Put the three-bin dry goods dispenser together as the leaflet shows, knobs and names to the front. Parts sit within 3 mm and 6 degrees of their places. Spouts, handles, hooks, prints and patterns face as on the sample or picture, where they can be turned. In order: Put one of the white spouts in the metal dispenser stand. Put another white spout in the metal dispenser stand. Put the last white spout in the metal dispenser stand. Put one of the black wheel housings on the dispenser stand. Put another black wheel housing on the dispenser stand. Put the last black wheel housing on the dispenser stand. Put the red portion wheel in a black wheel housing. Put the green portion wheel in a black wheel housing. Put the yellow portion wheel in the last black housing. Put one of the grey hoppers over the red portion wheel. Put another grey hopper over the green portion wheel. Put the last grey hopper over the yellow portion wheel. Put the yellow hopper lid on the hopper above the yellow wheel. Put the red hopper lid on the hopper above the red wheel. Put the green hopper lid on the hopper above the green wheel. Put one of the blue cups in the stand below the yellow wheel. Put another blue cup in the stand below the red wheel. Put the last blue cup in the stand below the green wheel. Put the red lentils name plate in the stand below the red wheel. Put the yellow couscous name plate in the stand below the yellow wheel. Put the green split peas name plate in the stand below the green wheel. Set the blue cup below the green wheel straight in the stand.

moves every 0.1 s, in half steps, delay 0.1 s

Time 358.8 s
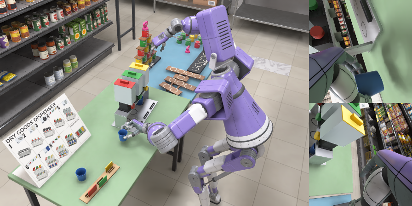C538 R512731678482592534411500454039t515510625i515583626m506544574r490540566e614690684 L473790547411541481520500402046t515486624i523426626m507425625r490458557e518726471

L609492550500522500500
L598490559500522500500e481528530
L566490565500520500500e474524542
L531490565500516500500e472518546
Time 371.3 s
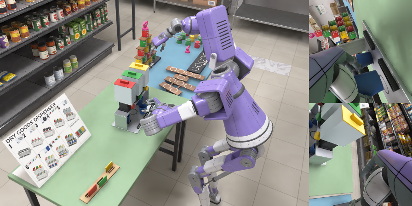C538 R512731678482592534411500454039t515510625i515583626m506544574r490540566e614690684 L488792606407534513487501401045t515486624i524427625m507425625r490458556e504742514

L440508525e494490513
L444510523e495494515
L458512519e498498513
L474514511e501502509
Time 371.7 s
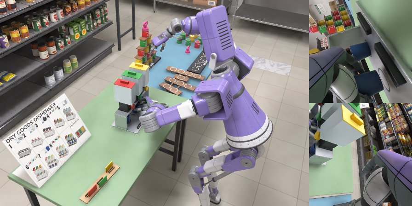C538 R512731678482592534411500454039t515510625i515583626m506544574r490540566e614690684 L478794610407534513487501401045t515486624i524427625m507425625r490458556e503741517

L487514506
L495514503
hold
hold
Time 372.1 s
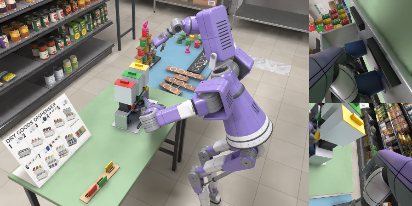C538 R512731678482592534411500454039t515510625i515583626m506544574r490540566e614690684 L476797611407534513487501401045t515486624i524427625m507425625r490458556e503742518

hold
L504500495
L508500490
hold
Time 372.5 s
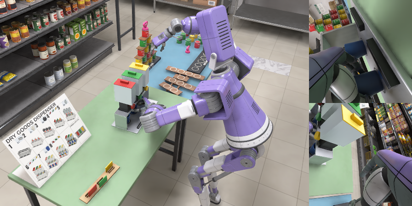C538 R512731678482592534411500454039t515510625i515583626m506544574r490540566e614690684 L477796610407534513487501401045t515486624i524427625m507425625r490458556e503742517

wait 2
Ri500501500m500500501
Rt500495501i502507501m499501512
Rt500487500i505515500m499509532
Rt500481499i506516500m499538547
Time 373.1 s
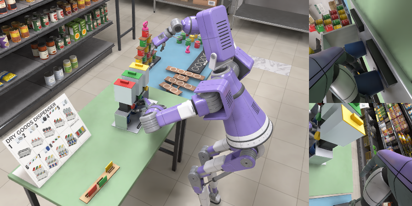C538 R512731678482592534411500454047t515505625i517590627m505544588r490540566e614690684 L478797610407534513487501401045t515486624i524427625m507425625r490458556e503742517

Rt500483498i506515498m501559538
Rm501553519
Ri503504499m501527502
Rm500510499
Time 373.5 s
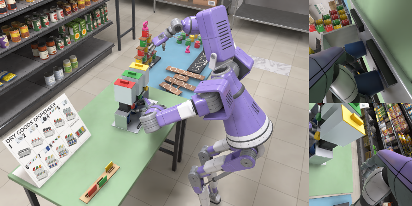C538 R512731678482592534411500454096t515488623i523605625m506603626r490540566e614690684 L478797610407534513487501401045t515486624i524427625m507425625r490458556e503742517

Lt502483498m499509497r500499499
R502504496500498500500t500505501i500494501m500495500 Lt501491500i499504500m500505499r500499500
R505512490501492502500t500510501i500489501m500488500 L500502500t499500500i500501500m501500500r500501500
R511524479503482501500t500515501i500488500m500488500 Lt500501500i500499500m500499500r500501501
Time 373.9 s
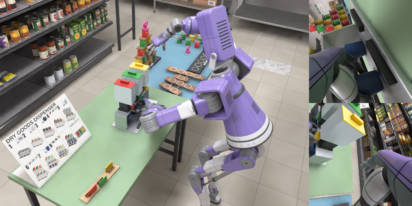C538 R512731678482592534412500452096t515491624i524601625m506602625r490540566e614691684 L478797610407534513487501401046t516487625i524427625m506425625r490457556e503742517

R518540465504472502500t500513500i500489499m500488500 Lt500501500i500498500m500498500
R524558452505460504500t500512500i500489500m500488500 Lt500501500i500497500m500498500
R530570442505452504500t500513500i500487500m500488500 Lt500502500i500497500m500497500
R534576434504446507500t500514500i500487500m500488500 L504500500t500507500i500490500m500491500r500501503
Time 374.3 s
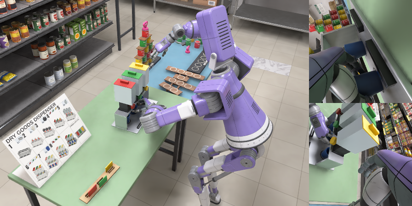C538 R516742669471591531426500432064t515507624i524586625m506586625r490540566e619698685 L478797610407534513487501401051t515489625i524424625m507423625r490458557e503742517

R536580433504444507500t500512500i500488500m500488500 L512500497i500488500m500489500r500501505
R536582433504444507500t500510500i500495500m500490500e512534504 L529498494t500504500r500502506
R534580434503444508500t500502500i500495500m500495500e504530502 L548494489499500498500r500501506
R534580434503444508500t500502500i500497500m500497500e497532502 L567492487500498496500
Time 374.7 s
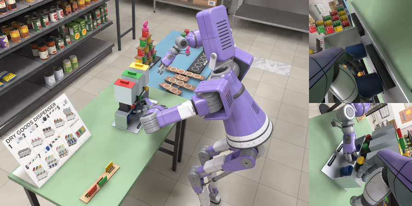C538 R523759654456588519461500408037t515521624i524574625m506572625r490540566e622706686 L482797609407534513486501401068t515495625i524413625m507412625r490460562e504743516

R534580437503444508500i500498500e488534503 L582492484500498496500r500500503e507516503
R531574441501446509500t500507499i499497500m500496499r500500498 L582484484499498494500e507512507
R527564448500454507500t500501500i500499500m500499500r500501500 L569474486499496491500e504506507
R519548462500466504500t500506499i500496499m500497499r500500499 L549452488498496489500e496494505
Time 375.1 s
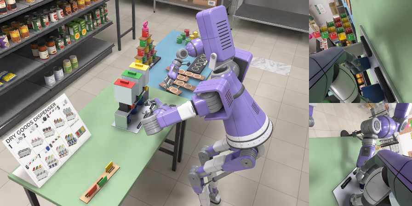C538 R530776640447585500500500400030t515524624i523570625m506569625r490540565e619713686 L499794606408539512488501401068t515495625i524412625m507412625r490460566e505746517

R513530475501478502500t500498500i500501500m500502500r500500501 L534422491499496487500e486472504
R506516487501488502500i500501500 L520394495499494487500e480454505
Rm500502501 L510380496498494485500e476442508
R500502500 L501376497498494485500e475430509
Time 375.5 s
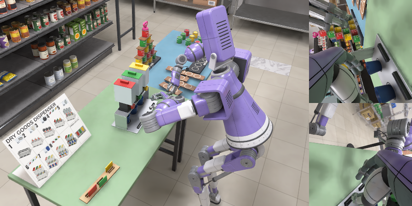C538 R533782634445583492515500401032t515524624i524570625m506570625r490540566e617715686 L506772604413549507492501400068t515495625i524412625m507412625r490460566e501737518

L493374497499494487500e478424506
L487374498499494487500e480418503
L485378498499496487500e487418498
L481374495500496486500e493420493
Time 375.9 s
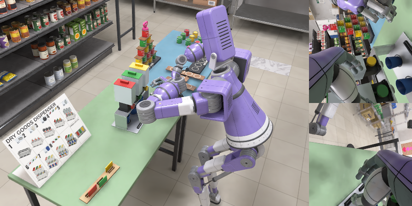C538 R533782634446584492515500401032t515523624i524570625m506570625r490540566e617715686 L505748603418557504495500400068t515495625i524412625m507412625r490460566e497719518

L475380490499494484500e497422480
L466380483499494484500
L459386479499496484500
L450390472499496484500
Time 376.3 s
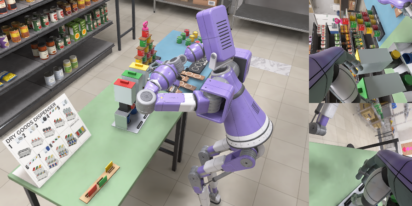C538 R533782635446583492515500401032t515523624i524570625m506570625r490540566e617715686 L499721601425566501499501400068t515495625i524412625m507412625r490460566e497703513

L441396466499494484500
L431408458498494485500
L420418451499496487500
L414432445500496486500
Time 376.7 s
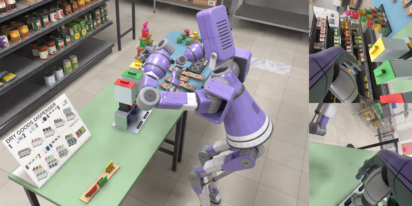C538 R533782634446583492515500401032t515523624i524570625m506570625r490540566e617715686 L483697591434575498503500400068t515495625i524412625m507412625r490460566e500696505

L408442439500494486500
L408460439500494486500e509490476
L412478442500494486500e507492481
L425502450500494486500
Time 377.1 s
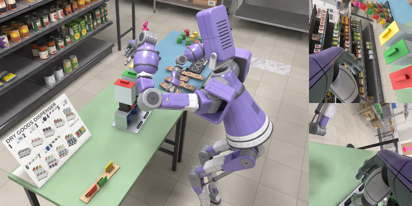C538 R533782634446584492515500401032t515523624i524570625m506570625r490540566e617715686 L466688579442582496507500400068t515495625i524412625m507412625r490460566e502694500

L445530464500494486500
L466558479502494487500
L482586490500496488500
R500500500 L492596498501496490500
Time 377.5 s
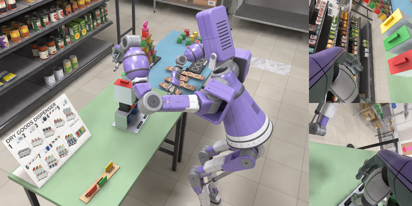C538 R533782634446584492515500401032t515523624i524570625m506570625r490540566e617715686 L455697572452588495511500401068t515495625i524412625m507412625r490460566e502701497

L497586499502496492500
L500566500500498493500e507526477
L500544500500498496500
L500524500
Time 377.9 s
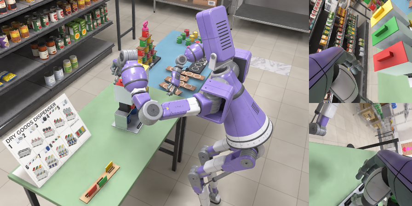C538 R533782634446584492515500401032t515523624i524570625m506570625r490540566e617716686 L455715572457590494513500401068t515495625i524412625m507412625r490460566e503707492

L500510500
hold
hold
B500501500
B500502500
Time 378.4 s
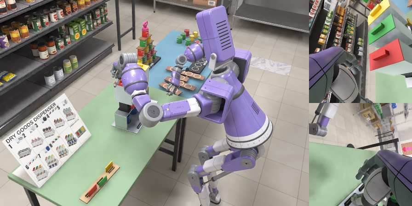C538 R533782634446584492515500401032t515523624i524570625m506570625r490540566e617716686 L455717572458590494513500401068t515495625i524412625m507412625r490460566e503707492

B500505500
L499500498502500499500 B500507500
L499500498 B500510500
B500512500
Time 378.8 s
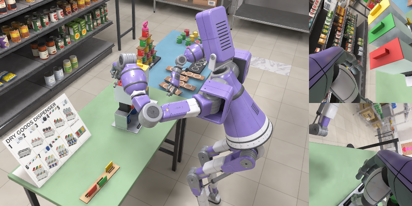C538 R531782632446583492515500401032t515523624i524570625m506570625r490540566e616716684 L454717569458591495513500401068t515495625i524412625m507412625r490460566e501708489

B500514500
B501517500
B501519500
B500521500
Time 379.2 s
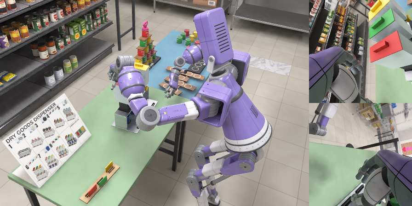C538 R528782627446583492515500401032t515523624i524570625m506570625r490540566e612716677 L451716564458591495513500401068t515495625i524412625m507412625r490460566e498708483

B500523500
B500524500
B500526500
B500529500
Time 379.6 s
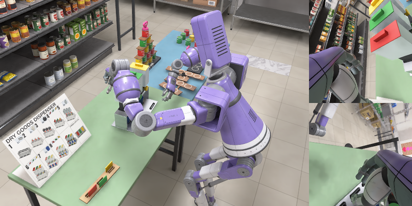C538 R524782617446583492515500401032t515523624i524570625m506570625r490540566e607716668 L446716555458591495513500401068t515495625i524412625m507412625r490460566e493708473

B500530500
B500531500
B500533500
B500535501
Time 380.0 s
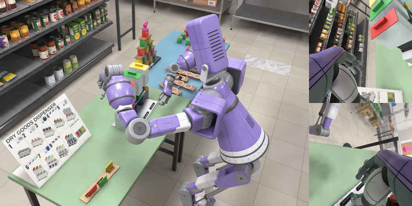C538 R516782604446583492515500401032t515523624i524570625m506570625r490540566e601716656 L439716541458591495513500401068t515495625i524412625m507412625r490460566e486708461

B500536501
B500536500
B500538500
B501538500
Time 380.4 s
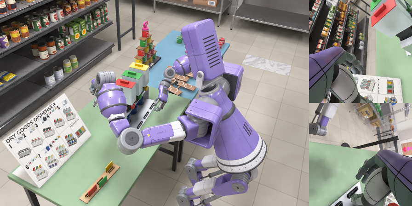C538 R510782591446584492515500401032t515523624i524570625m506570625r490540566e593716641 L432717528458591495513500401068t515495625i524412625m507412625r490460566e479708447

B501539500
B500539500
B500540500
B500539500
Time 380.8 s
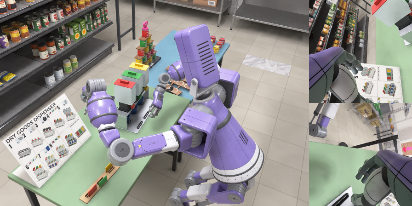C538 R501782576446584492515500401032t515523624i524570625m506570625r490540566e585716626 L424717513458591495513500401068t515495625i524412625m507412625r490460566e471708431

B500540500
B500540500
B500539500
B500539500
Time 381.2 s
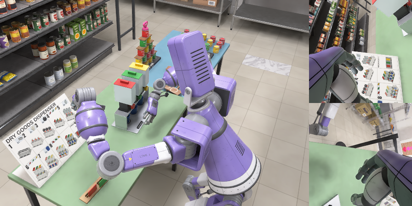C538 R493782560446584492515500401032t515523624i524570625m506570625r490540566e577716610 L416717497458591495513500401068t515495625i524412625m507412625r490460566e463708416

B500538500
B500537501
B501537501
B501535500
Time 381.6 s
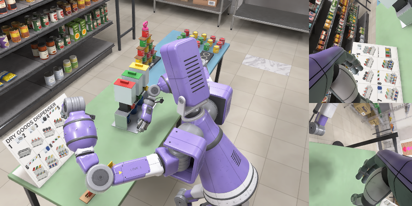C538 R485782544446584492515500401032t515523624i524570625m506570625r490540566e569716596 L407716480458591495513500401068t515495625i524412625m507412625r490460566e455708401

B500534500
B500533500
B500531500
B500530500
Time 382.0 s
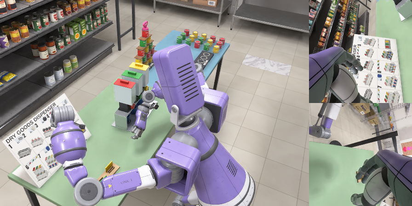C538 R479782532446584492515500401032t515523624i524570625m506570625r490540566e562716583 L401716469458591495513500401068t515495625i524412625m507412625r490460566e448708388

B500528500
B500526500
B500524500
B500522500
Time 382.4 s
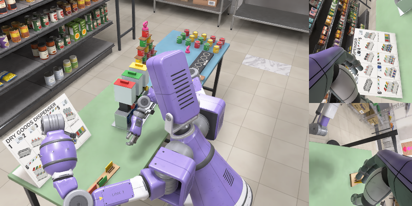C538 R472782520446584492515500401032t515523624i524570625m506570625r490540566e556716572 L395717457458591495513500401068t515495625i524412625m507412625r490460566e443708377

B500520500
B500518500
B500516500
B500514500
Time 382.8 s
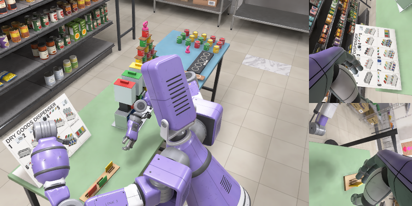C538 R469782514446584492515500401032t515523624i524570625m506570625r490540566e553716565 L391717450458591495513500401068t515495625i524412625m507412625r490460566e439708370

B500511500
B500509500
B500507500
B500504500
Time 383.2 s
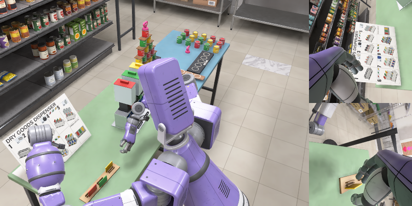C538 R467782509446584492515500401032t515523624i524570625m506570625r490540566e551716561 L389717446458591495513500401068t515495625i524412625m507412625r490460566e437708366

hold
hold
R496500493499496503500
R489502483499490503500
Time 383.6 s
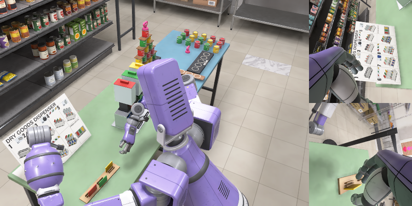C538 R466782509445583492515500401032t515523624i524570625m506570625r490540566e550716561 L389716446458591495513500401068t515495625i524412625m507412625r490460566e437708366

R478504469499484506500
R469504453498476508500
R459506438496466512500
R449508426493458516500e413526481
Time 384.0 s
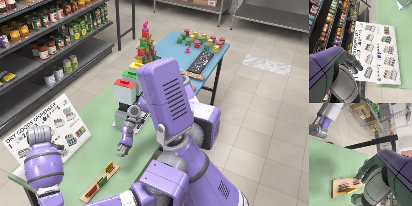C538 R461782500443580482530500405032t515523624i524570625m506570625r490540566e539720559 L389716446458591495513500401068t515495625i524412625m507412625r490460566e437708366

R446508420493456516500
R444508417492456517500
R444508417491456515500e407540452
R445508423490458514500e408536442
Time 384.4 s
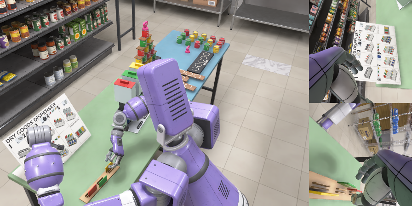C538 R449784481444571458561500420032t515523624i524570625m506570625r490540566e517728551 L389717446458591495513500401068t515495625i524412625m507412625r490460566e437708366

R451510432490462511500e422546438
R461512444491468508500e440552438
R473514465493476507500e461542452
R484516482496486505500e477528467
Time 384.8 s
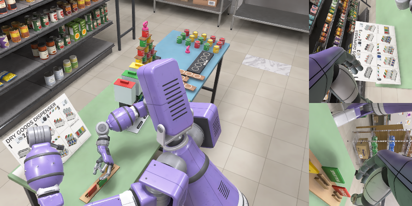C538 R439786466454563438580500440032t515523624i524570625m506570625r490540566e504737538 L389716446458591495513500401068t515495625i524412625m507412625r490460566e437708366

R495522491497492502500
R499520498498496501500
R501514502
hold
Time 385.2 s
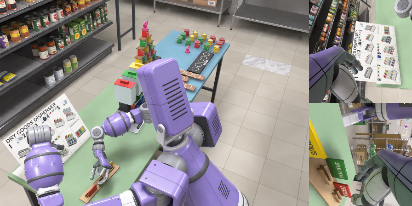C538 R438790465457561434584500445032t515523624i524570625m506570625r490540566e502741534 L389717446458591495513500401068t515495625i524412625m507412625r490460566e437708366

R500502500
hold
R499502498t500502500i500498500m500497500
R497508492t500504500i500496500m500495500
R495518484m500495500
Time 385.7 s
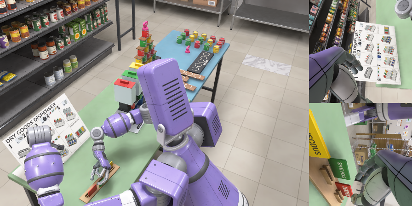C538 R438791464457561434584500445029t515525624i524569625m506568625r490540566e502741534 L389717446458591495513500401068t515495625i524412625m507412625r490460566e437708366

R489526479500498500500t500504500i500496500m500495500
R485532476t500503500i500496500m500495500
R486528478t500503500i500496500m500495500
R489520483t500503500i500496500m500495500
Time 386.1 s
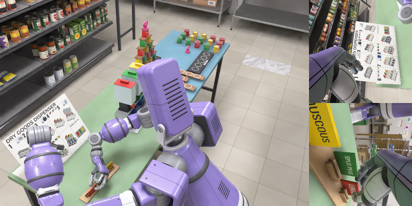C538 R435798459458561434584500446018t516529624i524563625m506561626r490540566e498745528 L389717446458591495513500401068t515495625i524412625m507412625r490460566e437708366

R495510491t500503500i500496500m500495500
Rt499503500i500496500m500495500
Rt499504500i500496500m500495499
Ri500496500m500494499
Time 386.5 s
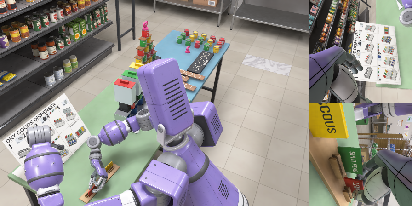C538 R435798458457561434584500446010t515532624i524559625m506556625r490540566e498746526 L389717446458591495513500401068t515495625i524412625m507412625r490460566e437708366

Rt500504500i500496500m500495500
Rt500504500i500495500
Rt500504500i500495500
Rt500501500i500495500
